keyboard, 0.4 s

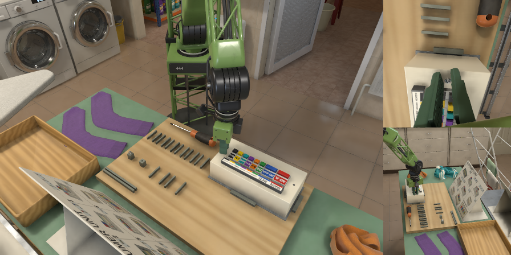R 83 627 605, 0 100 0, 31 0 95, 14. Base. Camera 720, -2 66 75, 100 3 0

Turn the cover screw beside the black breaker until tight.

> a1 s3 q36
